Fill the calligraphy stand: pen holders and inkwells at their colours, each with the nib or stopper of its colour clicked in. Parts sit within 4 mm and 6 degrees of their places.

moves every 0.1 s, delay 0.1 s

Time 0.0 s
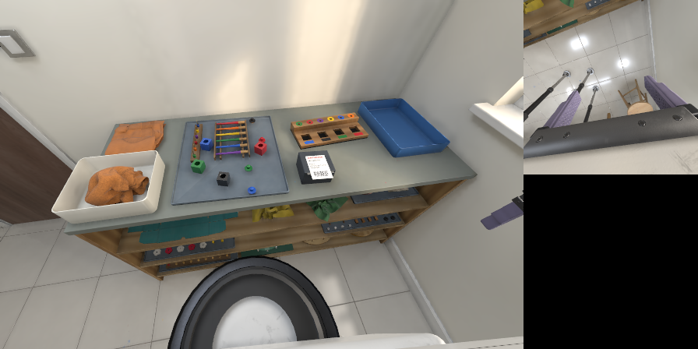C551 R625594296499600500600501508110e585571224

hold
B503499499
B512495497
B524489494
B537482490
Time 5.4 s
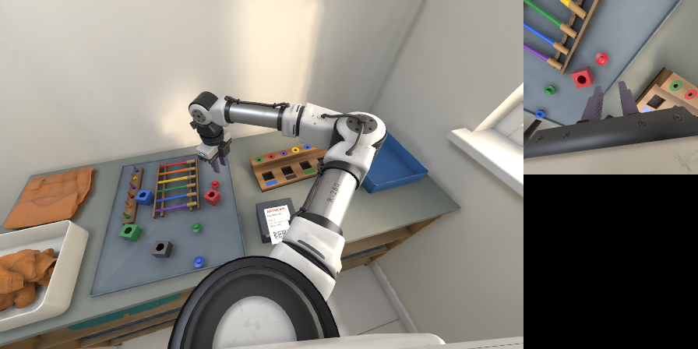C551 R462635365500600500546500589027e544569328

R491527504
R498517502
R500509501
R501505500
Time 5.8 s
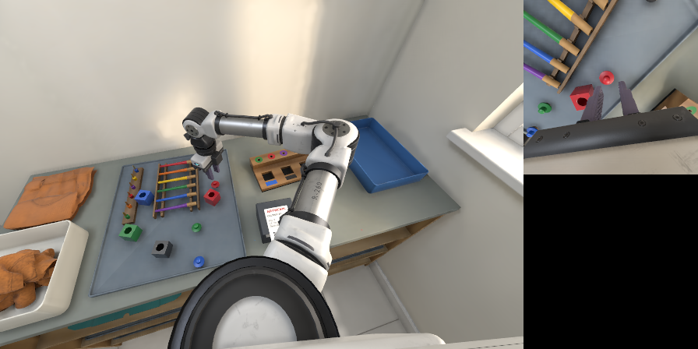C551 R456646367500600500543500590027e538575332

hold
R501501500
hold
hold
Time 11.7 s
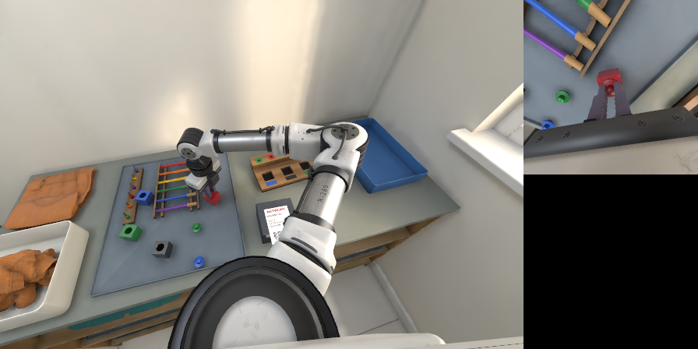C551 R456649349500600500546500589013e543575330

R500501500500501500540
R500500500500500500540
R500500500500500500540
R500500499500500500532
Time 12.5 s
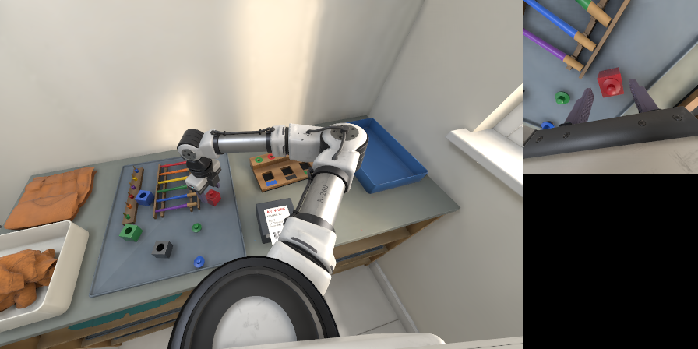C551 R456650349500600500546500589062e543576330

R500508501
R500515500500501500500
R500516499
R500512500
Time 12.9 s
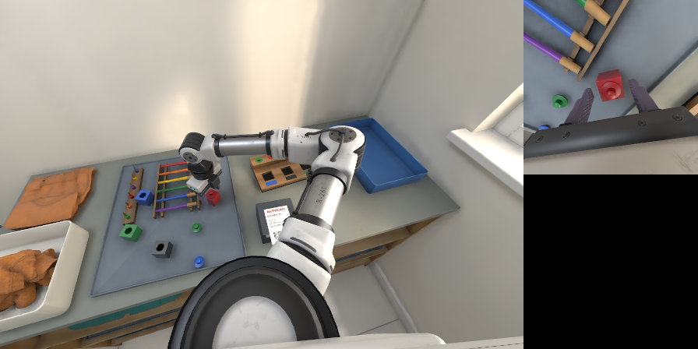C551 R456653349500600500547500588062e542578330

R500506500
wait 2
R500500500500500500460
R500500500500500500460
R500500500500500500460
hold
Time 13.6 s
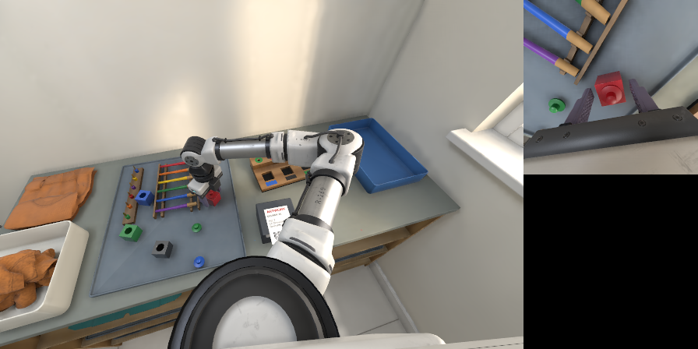C551 R456656349500600500547500588062e542580330

R500500500500500500460
R500500500500500500460
R500500500500500500490
R500500500500500500490
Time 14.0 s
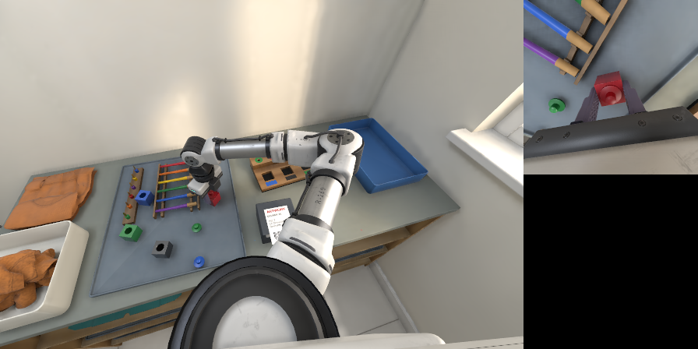C551 R456656349500600500547500588040e542580330

R500500500500500500490
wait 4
R500490500
R501479501
R507464503500501500500e506477496
R516455506500503500500
R531455513500506500500
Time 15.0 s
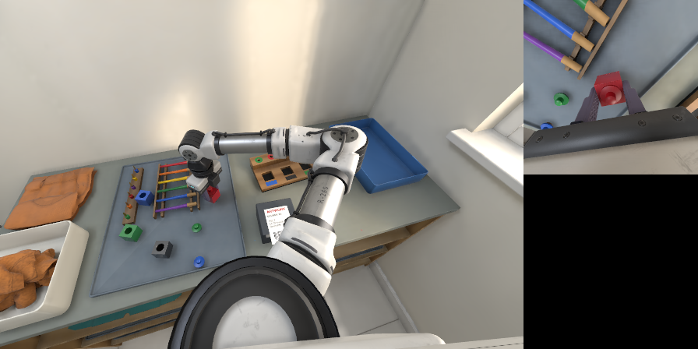C551 R456648349500600500547500588040e543576329

R545464519500509500500
R556478524500511500500e536487471
R561490525500512500500e536493469
R563497526500512499500e531498471
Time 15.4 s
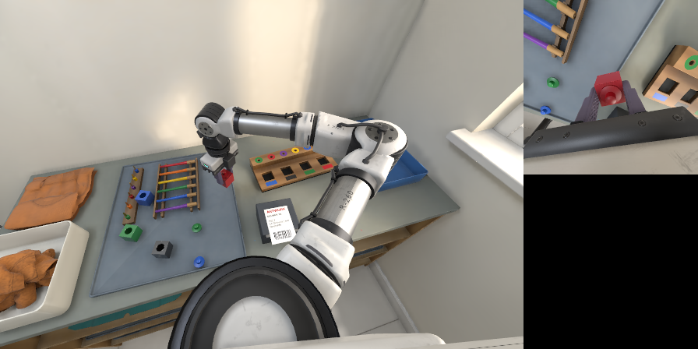C551 R472634356500600500557500582040e555568321

R563499526500512499500e527501473
R563500526500512499500e523501475
R563500526500512500500e520502477
R563500526500512500500e516501480
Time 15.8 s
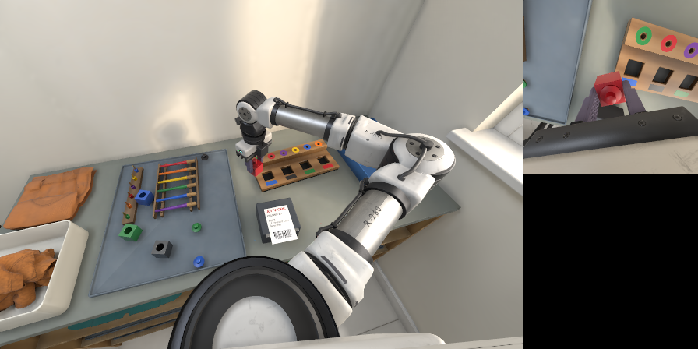C551 R501633368500600500571500570040e569568307

R563500526500512500500e513501483
R563499526500512499500e510500486
R562499526501512499500e506502492
R562500526501512499500e504504495
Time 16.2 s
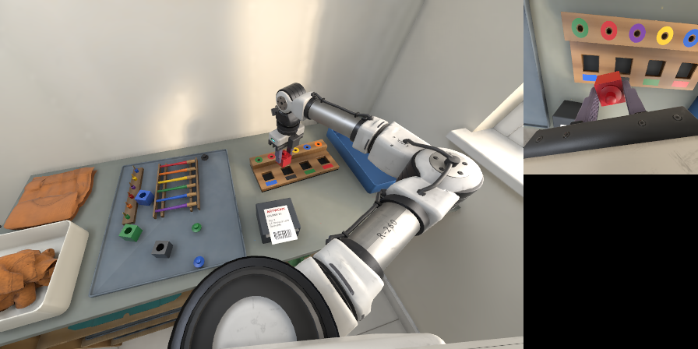C551 R523633377500600499581501559040e573568302

R562500526500512500500e501503499
R563503526500512500500e499505502
R560509526501512500500e496509508
R552520522501510499500e495514509
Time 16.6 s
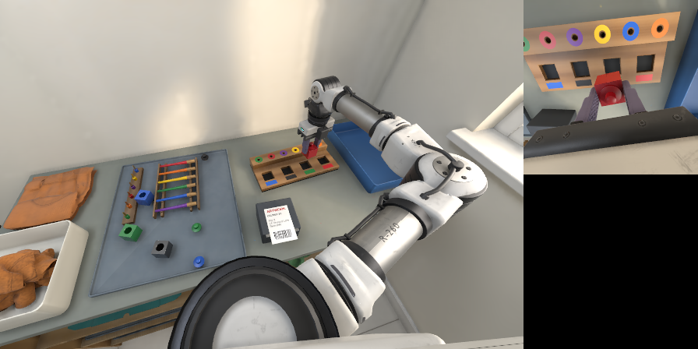C551 R547633387499600499589501545040e573570301

R540529518500508499500e493518510
R524530511500505499500e494517508
R511525506e497512505
R502516502
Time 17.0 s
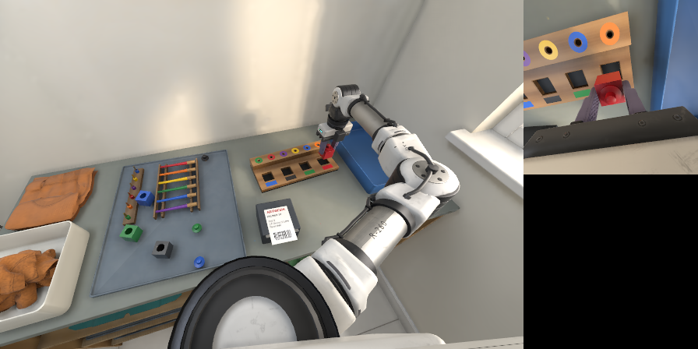C551 R565644395500600499594501534040e571577305

R500507501
R499504500
R500503500
hold
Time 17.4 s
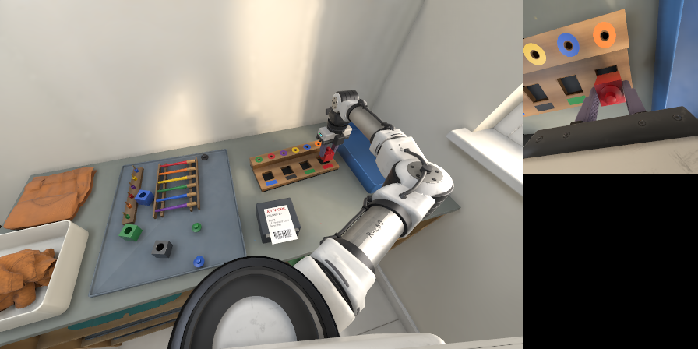C551 R565647395500600500594500534040e571578306

hold
hold
R497500502
R495501503
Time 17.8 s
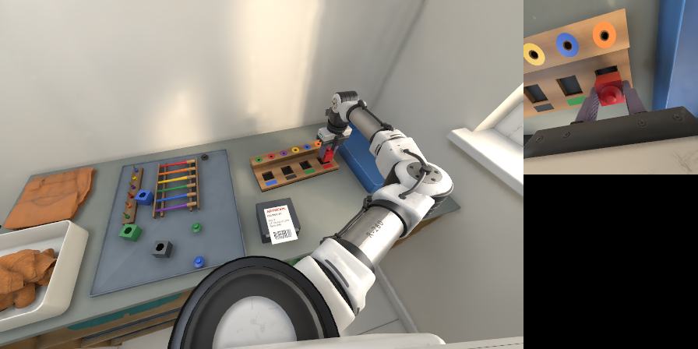C551 R565648395500600500594500534040e570578306

R496503503
R498505502
R499507501
R499507500
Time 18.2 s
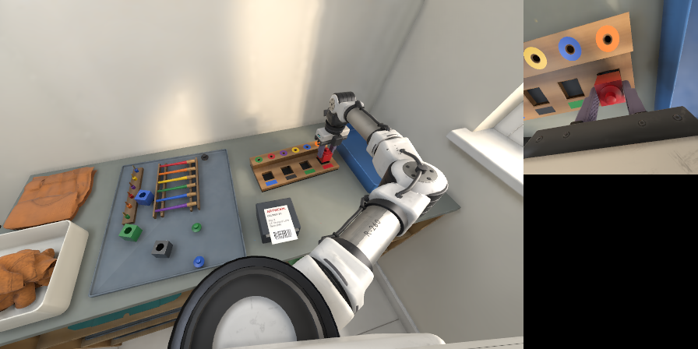C551 R564649396500600500594500534040e570579307

R500509500
R500510500
R500510500
R500508500
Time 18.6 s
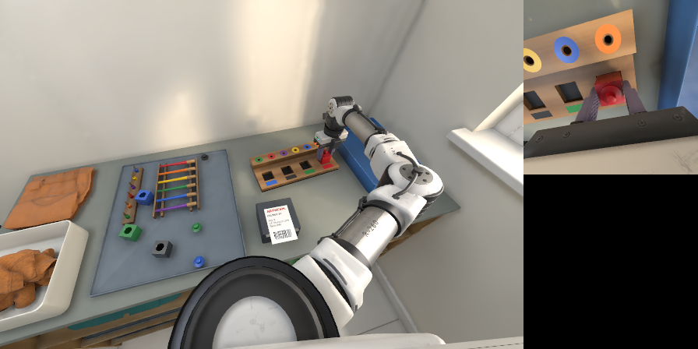C551 R564653396500600500594500534040e569581307

R500504500
hold
hold
R500501500499500500518
hold
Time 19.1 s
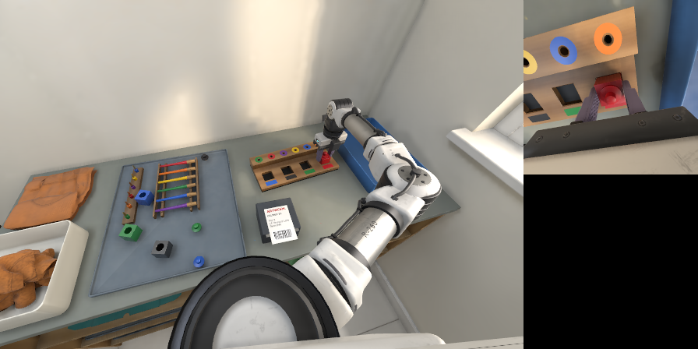C551 R564654396500600500594500534040e569582307

hold
hold
hold
hold
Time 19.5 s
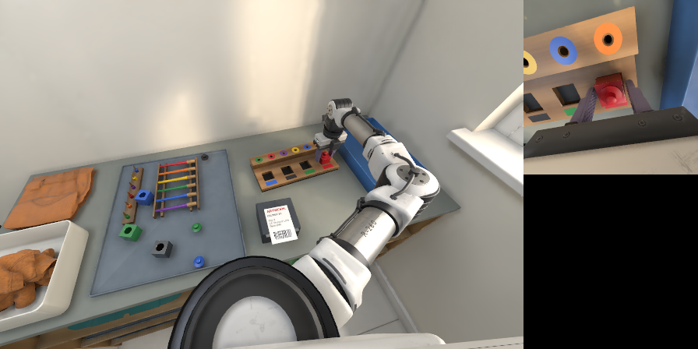C551 R564655396500600499594500534058e569583308

R500495500
R501486500
R495473500
R486462501500501501500
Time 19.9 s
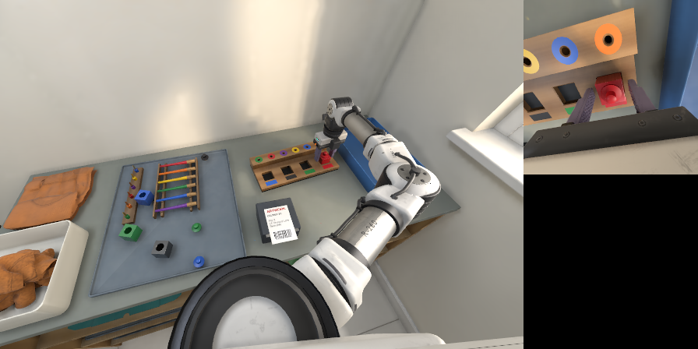C551 R564653396500600499594500534058e569582307

R469463502501502501470
R451474503501503500500e494480507
R437488502500503500500e489484513
R432495503499504500500e484491518
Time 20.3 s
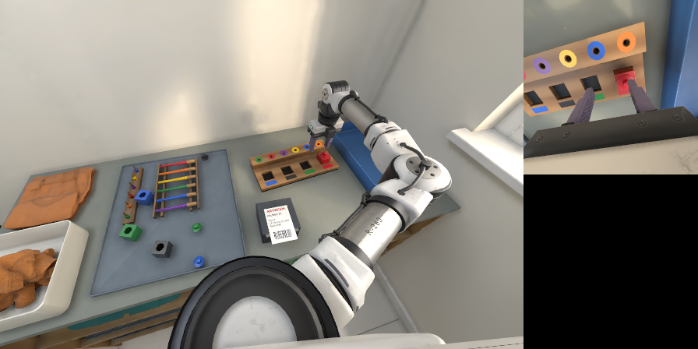C551 R550639397500600500595500531052e567573310

R432499503500504501500e482497520
R432501503500504501500
R433501503500504500500
R432500503500504500500e473500524
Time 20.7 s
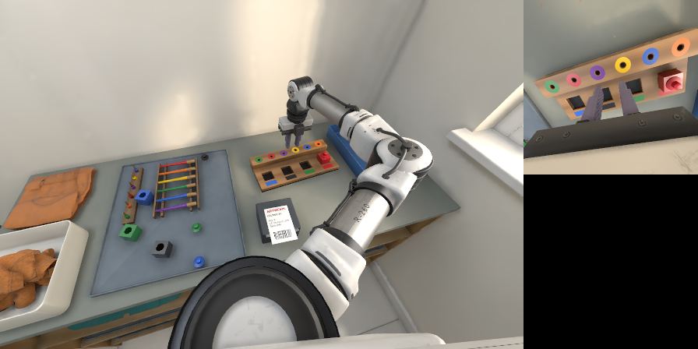C551 R523638398500600499597500526028e559573318

R432500503500504500500e470497524
R432500503501504501500e468499524
R432500503501504501500e465502524
R432500503500504501500e462503523
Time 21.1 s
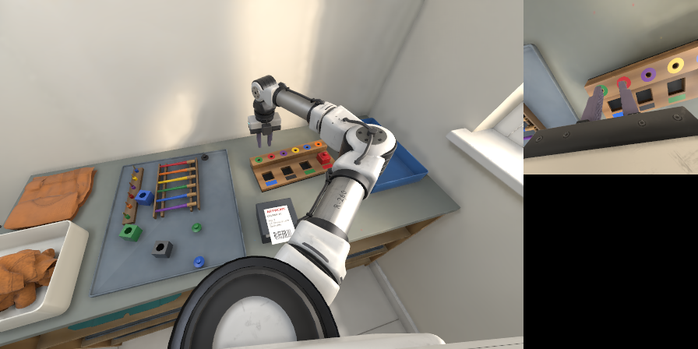C551 R499638399500600500598500521028e550572325

R432499503500504500500e458501522
R432500503500504500500e454502521
R433501503501504500500e452501519
R433500503501504501500e448501518
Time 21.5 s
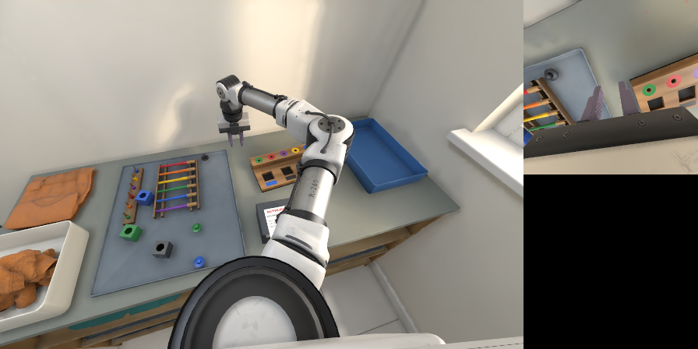C551 R472639400500600500599500515028e533573334

R436504502501504501500e448503515
R442510502500503500500e449508511
R456516502500502500500e459509507
R473519501
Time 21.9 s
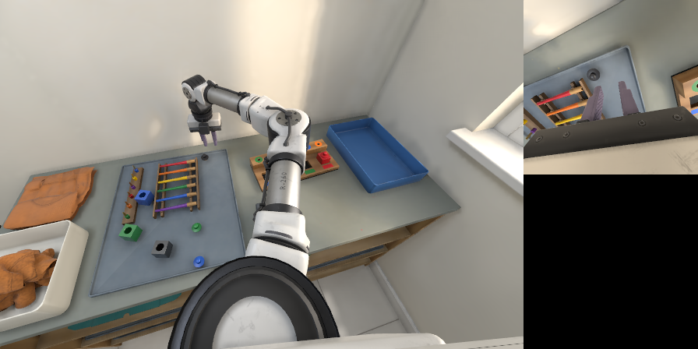C551 R446640401500600500600500510028e512575340

R488516501501501501500
R496510501
R499505500
R500503500
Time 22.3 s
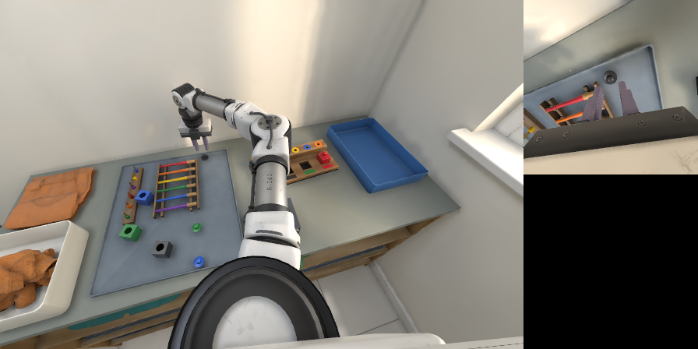C551 R439647401500600500600500508028e505578341

hold
hold
hold
R500508500
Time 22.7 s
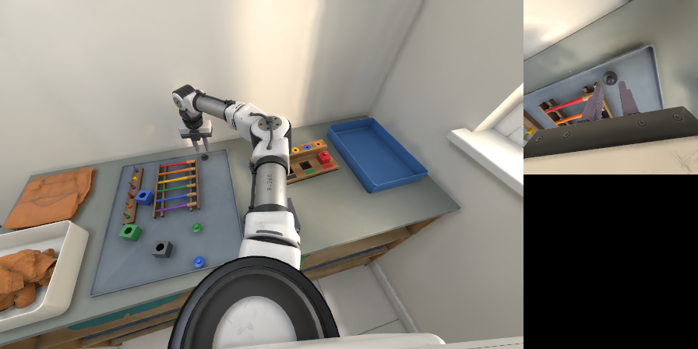C551 R439647401500600500600500508028e506578341

R500516499
R499523499499500499500
R499522500
R500518500
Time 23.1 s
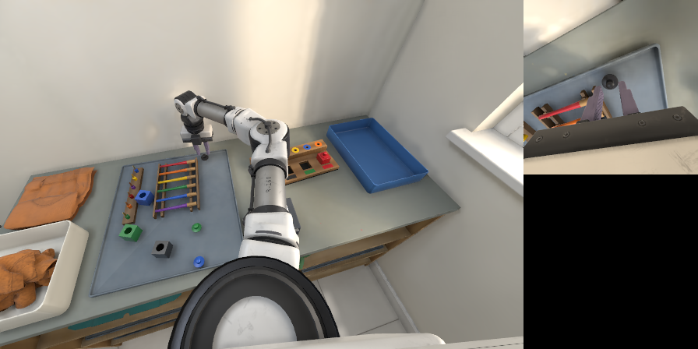C551 R438654401500600500600500509028e505581341

R501511500
hold
hold
hold
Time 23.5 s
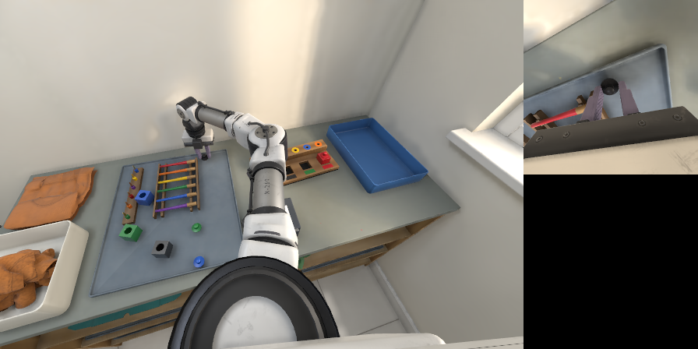C551 R439658401501600500600500508028e504584341

R500500500500500500472
hold
hold
hold
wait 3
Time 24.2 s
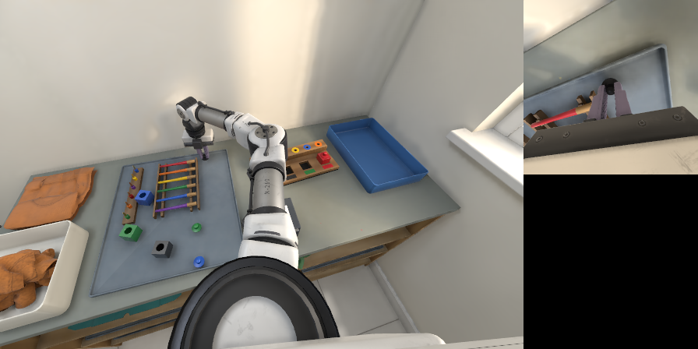C551 R439658401501600500600499508013e504584341

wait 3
R500490500
R499479498e504486500
R498462491e510476500
R498454481500501500500e516474499
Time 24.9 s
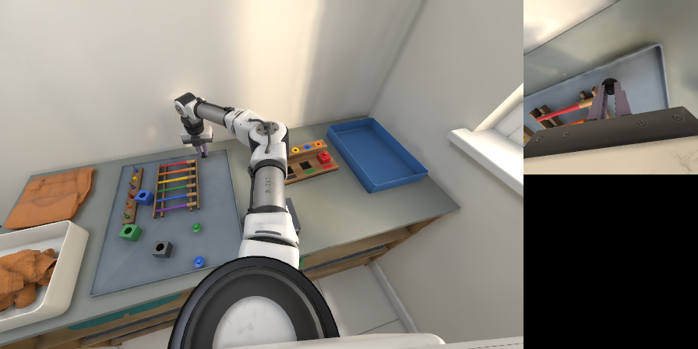C551 R438652400500600500600500508013e504582341

R495455465e523475497
R492465449500502500500e525478496
R490480437499502500500e524482495
R490492432499502500500e522491495
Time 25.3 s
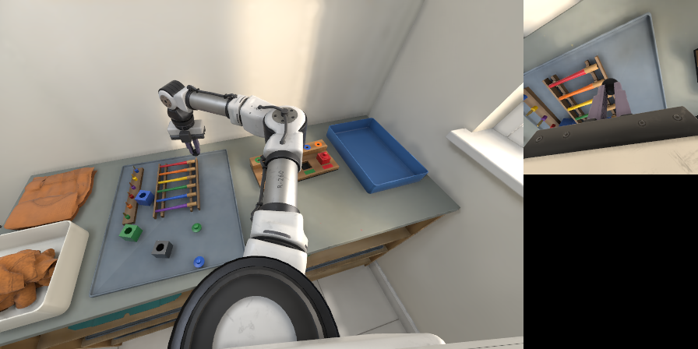C551 R436636385500600501600500507013e513572340

R490499431499502500500e516494496
R489501431499503501500e512497497
R489501430e507496498
R489500430499502500500e499497500
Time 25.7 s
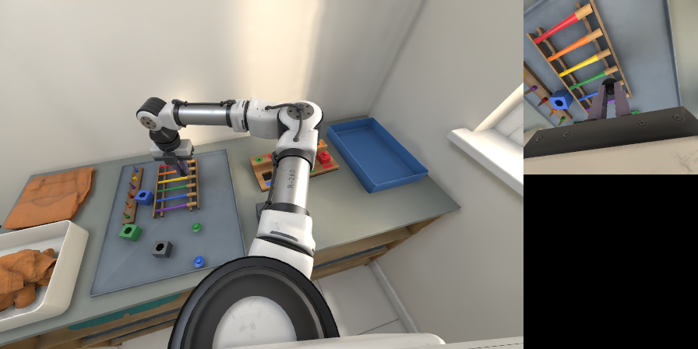C551 R432635358500600501600500503013e520568338

R489501430499502500500e494496501
R489501430499503500500e489496502
R489502430499503500500e483496503
R489502431e478497504
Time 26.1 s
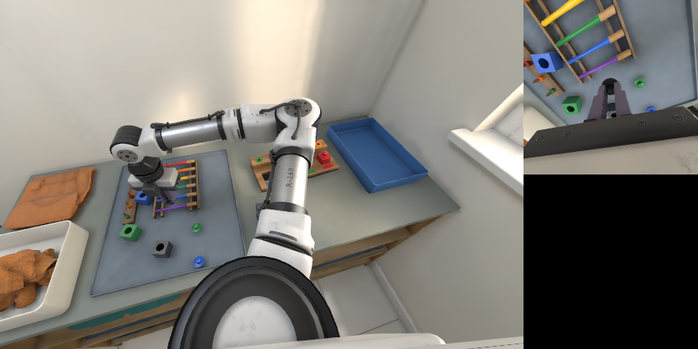C551 R428635327500600501600500499013e517566339

R490507435499502501500e474502504
R491513443499502501500e472506504
R494518461
R496519478499501500500
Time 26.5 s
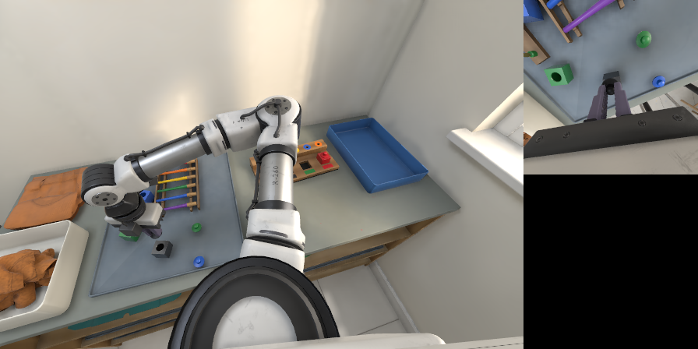C551 R425638306500600500600500497013e509567340

R498515491
R500509497
R500504500
R500502500
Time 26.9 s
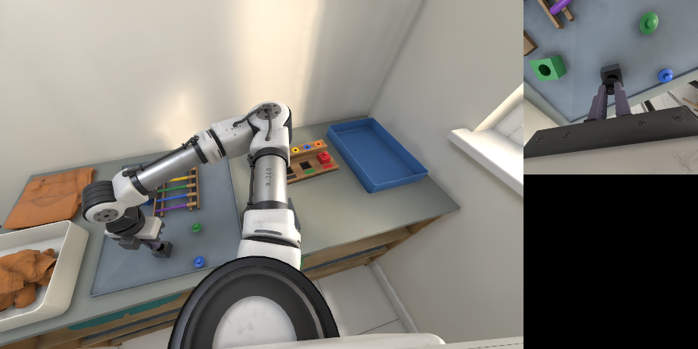C551 R424644302500600500600500496013e505570341

R500501500
hold
hold
R502502501
R503505502
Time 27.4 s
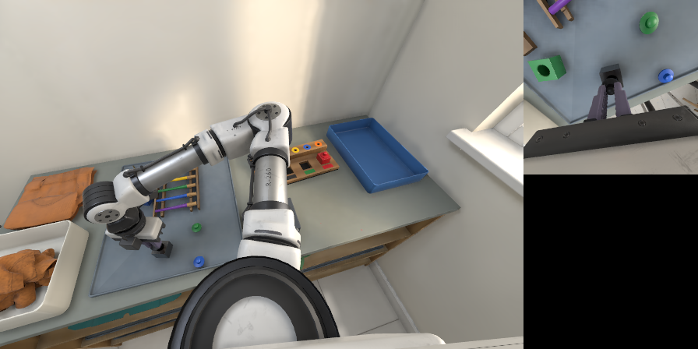C551 R424644302500600500600500496013e505570341

R503508502
R501508501
R500509500
R500510500
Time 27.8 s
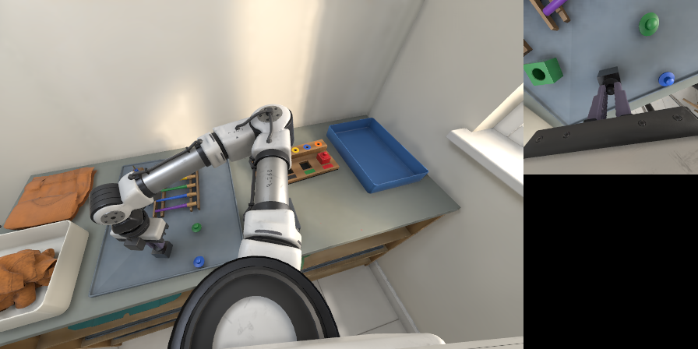C551 R425647303500600500600500496013e506572341

R500511500
R500511500e497504500
R500513500e497504500
R500516500499500500500e498505500
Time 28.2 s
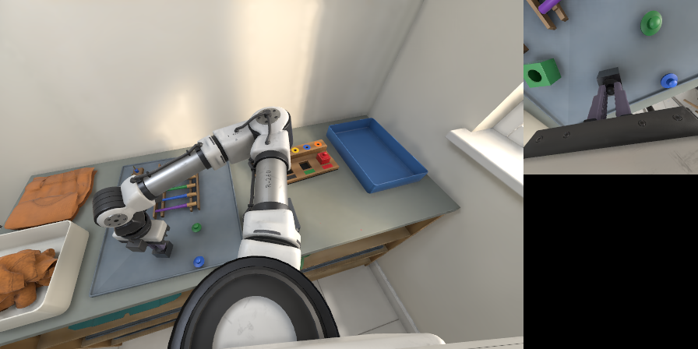C551 R425650303500600500600500496014e505573341

R500515500e499508500
hold
R500510500
R500504500
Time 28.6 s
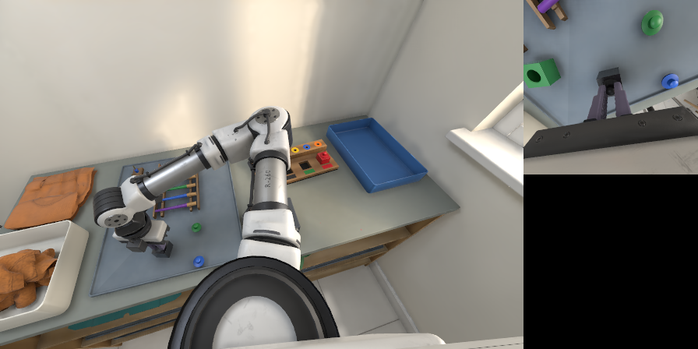C551 R425650303500600500600500496013e505573341

R500500500
R500496500
R500495500
hold
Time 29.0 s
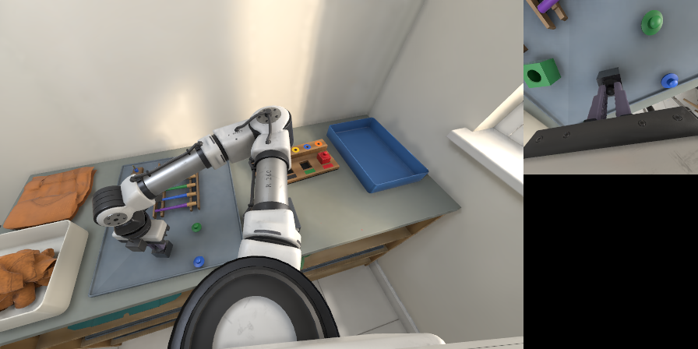C551 R425648302500600499600500496013e506573341

hold
hold
R500502500
R500504500
R500504500
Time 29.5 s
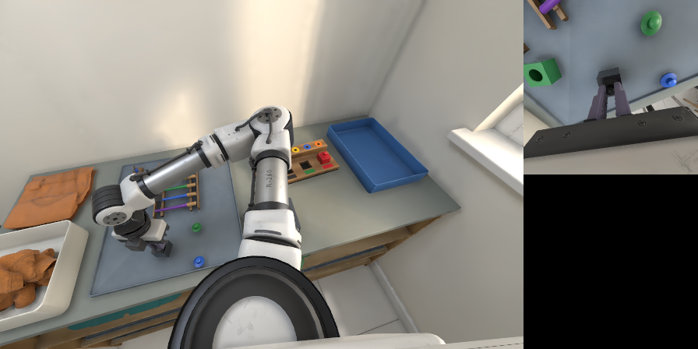C551 R425648302500600499600500496013e506573341

R500502500500500500540
R500501500500500500540
R500501500500500500540
R500501500500500500539
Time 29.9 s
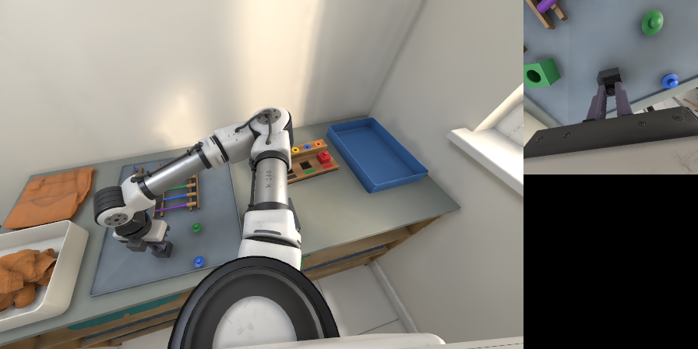C551 R425649302500600499600500496023e506573341

R500500500
hold
hold
hold
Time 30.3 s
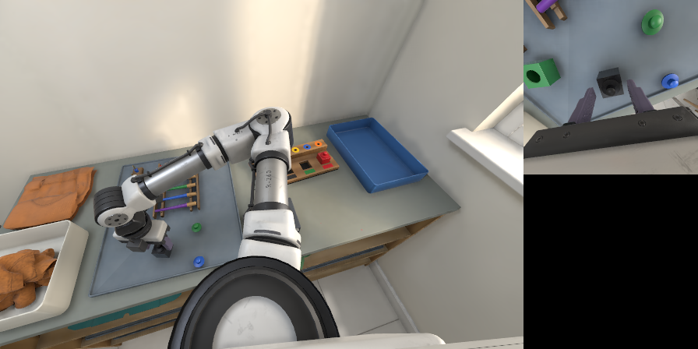C551 R425649302500600499600500496062e506574341

R500501500
R500508501501499500500
R500515501501498499500
R500516500e496505501
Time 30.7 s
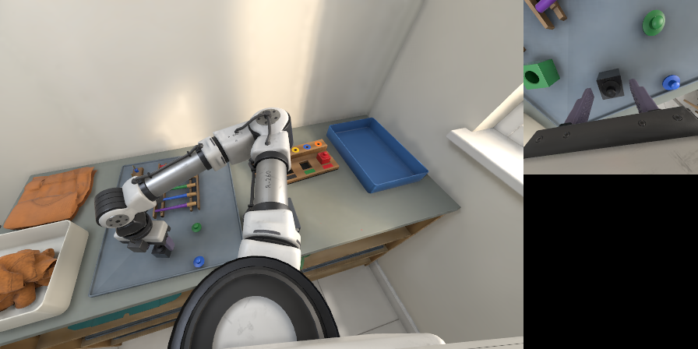C551 R425651303500600500600500497062e505574341

R500512500e499503501
Re499502500
R500502500
R500500500500500500460
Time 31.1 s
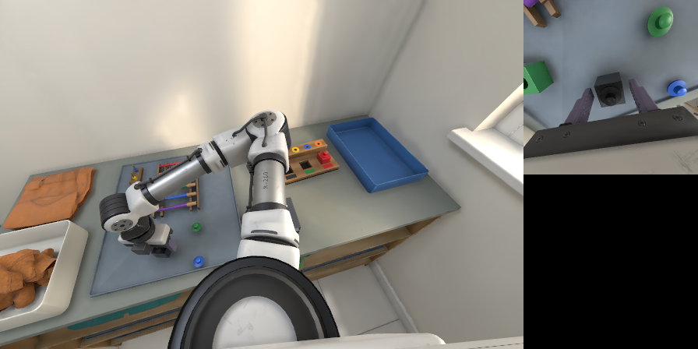C551 R425655303501600500600499498062e504576341

R500500500500500500460
R500500500500500500460
hold
R500500500500500500460
R500500500500500500460
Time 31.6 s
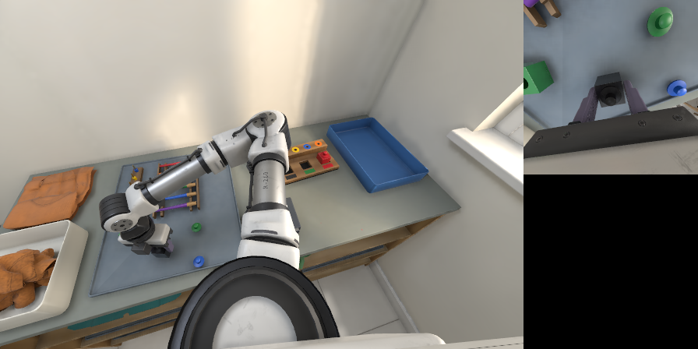C551 R425655303501600500600499498040e504576341

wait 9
R500490500
R502478501
R507462506e515477498
R516453513500499500500e527471495
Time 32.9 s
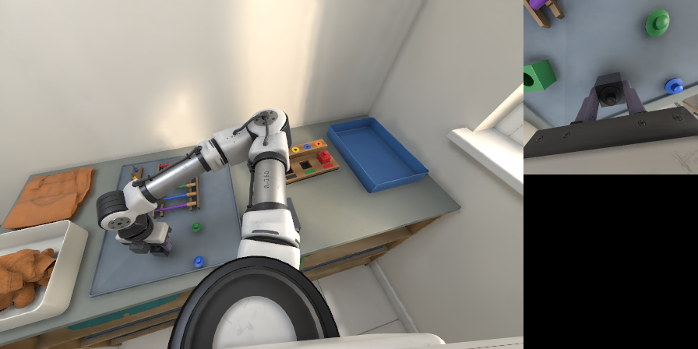C551 R425651303501600500600499498040e505574341

R529455524500497500500e547473491
R543466533500495500500e560482484
R552481540500495500500e569490478
R555492543500494499500
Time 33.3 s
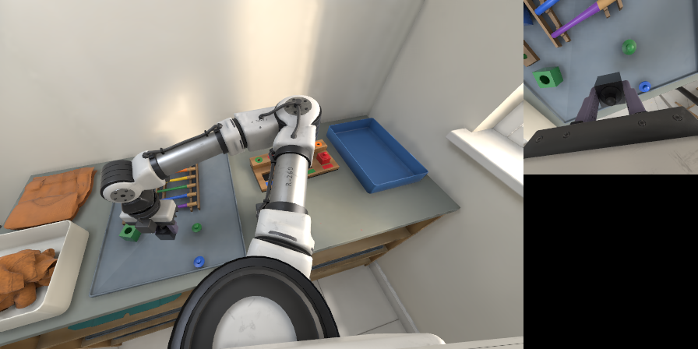C551 R436635311500600500600500502040e522565337

R556499544500494499500
R556501545500494499500
R556500545501495500500e550500466
R556499544501494499500
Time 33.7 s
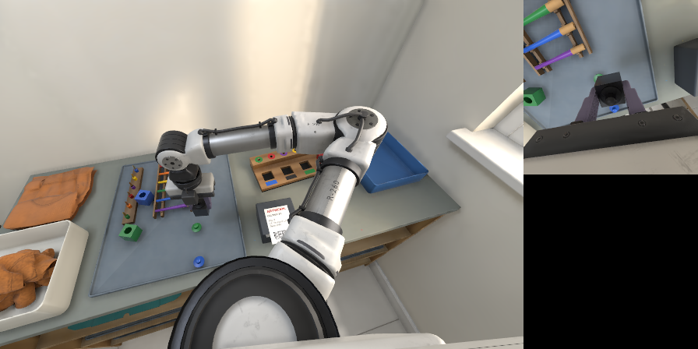C551 R458633329500600499599500510040e548565326

R556499544501494499500
R555500544500494499500
R556500544500494500500e526503473
R556500544500494500500e519501478
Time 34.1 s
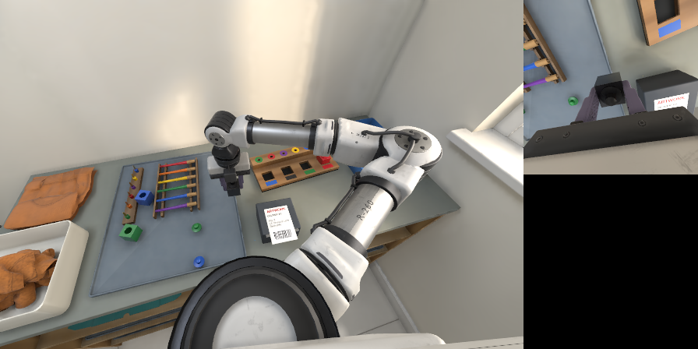C551 R480633346500600500598500518040e564567313

R556500544501494499500e515502482
R555500544501494499500e511505487
R555503544500494499500e507506492
R554507543500495499500e503507497
